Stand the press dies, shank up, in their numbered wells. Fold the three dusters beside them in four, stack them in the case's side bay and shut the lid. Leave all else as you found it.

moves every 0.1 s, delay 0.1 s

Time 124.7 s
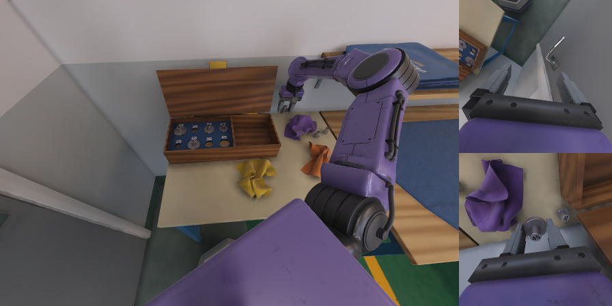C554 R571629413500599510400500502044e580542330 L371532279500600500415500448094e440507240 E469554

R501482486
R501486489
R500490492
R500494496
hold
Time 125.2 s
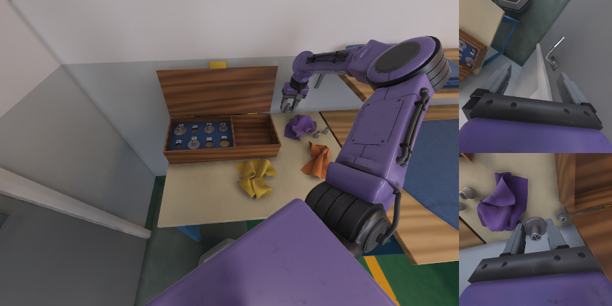C554 R572622407500599510400500502044e583536325 L371532279500600500415500448094e440507241 E469554

hold
hold
R499499497
R498499494
R496499488
R495499483
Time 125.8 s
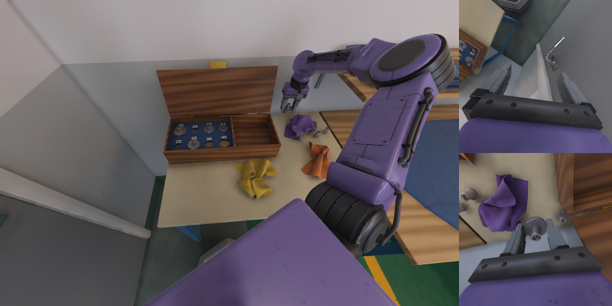C554 R572622406500600510400500502044e584535324 L371532279500600500415500448094e440507240 E469554

R493499476
R491499471e508486483
R489498467
R486498465e499479481
R482498466e486473483
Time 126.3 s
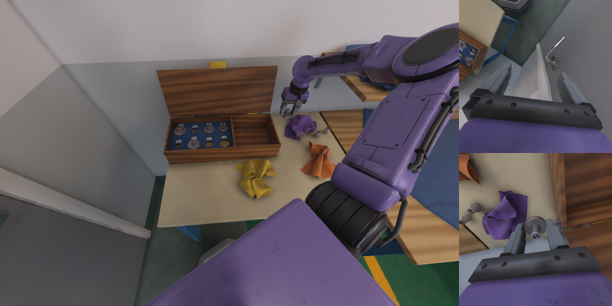C554 R568621396500599510400500502043e586529317 L371532279500600500415500448094e440507241 E469554

R477499468e476471487
R472499472500499500500e476476490
R469499476
R466499481499498500500
R464499485499498500500
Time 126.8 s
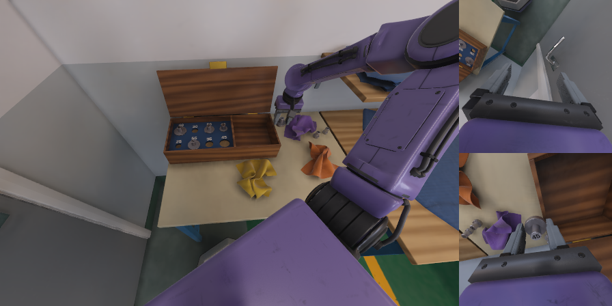C554 R558621382500599511400500501043e578518311 L371533279500600500414500448094e440507241 E469554

R462499488
R462499490500498501500
R462499490
R462499490500498501500
R462499490e480497502
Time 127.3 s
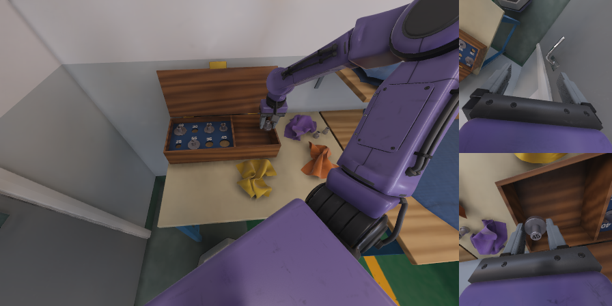C554 R541621377500600510400500498043e569514312 L371533279500600500415500448094e440507241 E469554

R462499491500498500500e481498502
R462499490500498500500e480498502
R461499490500498500500e478498502
R462499490e478498502
R462499490500498500500
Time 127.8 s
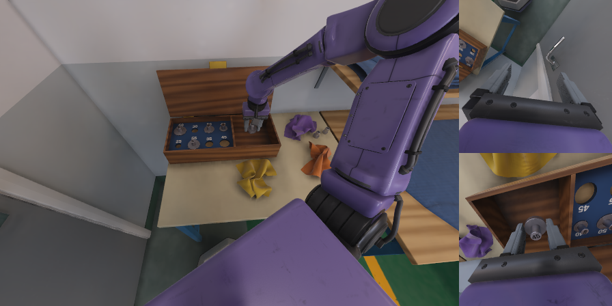C554 R523621372500600510400500496043e559513313 L371532279500600500415500448094e440507241 E469554

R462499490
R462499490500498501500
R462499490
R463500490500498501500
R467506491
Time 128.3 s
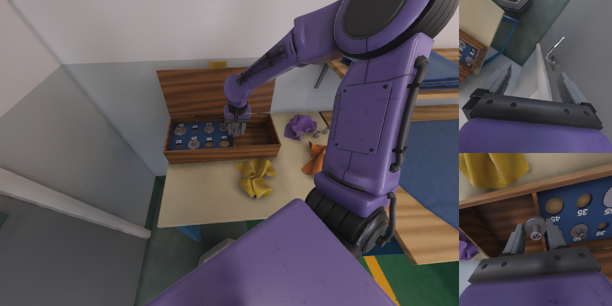C554 R506621368499600510400500494043e548513313 L371533279500600500415500448094e440507241 E469554

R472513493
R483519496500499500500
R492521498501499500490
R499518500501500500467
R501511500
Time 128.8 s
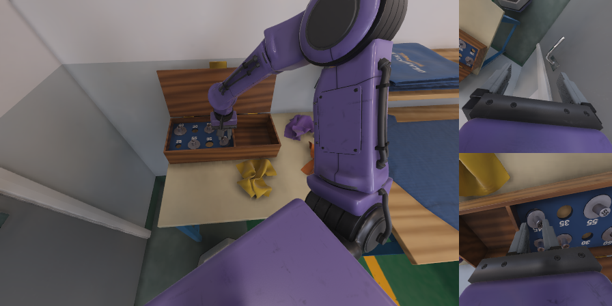C554 R495626365499600510400500492029e538516315 L371533279500600500415500448094e440507241 E469554

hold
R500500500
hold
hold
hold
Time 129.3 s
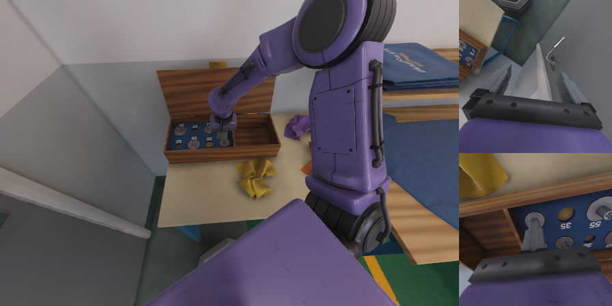C554 R495629365499599510400500492000e537516316 L371533279500600500415500448094e440507241 E469554

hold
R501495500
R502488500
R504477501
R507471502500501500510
